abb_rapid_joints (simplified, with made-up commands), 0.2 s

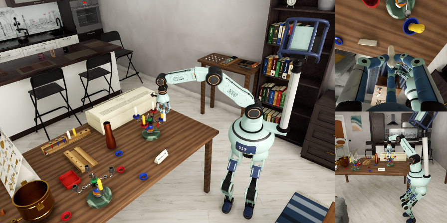R joints 71 38 61 9 77 137, 209 -577 304, 0 -1 -100, -87 50 0, 14, tips 0 -14 146, 13 8 146, -14 8 146. Torso joints 236. Base. Camera 1508 236 1230, -73 -44 -52, -49 87 -6
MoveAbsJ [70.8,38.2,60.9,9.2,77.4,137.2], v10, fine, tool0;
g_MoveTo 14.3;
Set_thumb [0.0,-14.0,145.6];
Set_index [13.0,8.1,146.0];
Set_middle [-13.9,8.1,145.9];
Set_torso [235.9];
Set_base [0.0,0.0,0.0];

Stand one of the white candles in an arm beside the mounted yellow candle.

MoveAbsJ [71.0,37.8,61.4,9.3,77.2,136.9], v100, fine, tool0;
g_MoveTo 0.0;
Set_thumb [0.0,-4.6,140.9];
Set_index [-3.7,0.5,137.0];
Set_middle [3.1,-0.7,136.8];
Set_base [26.6,-7.8,-2.8];
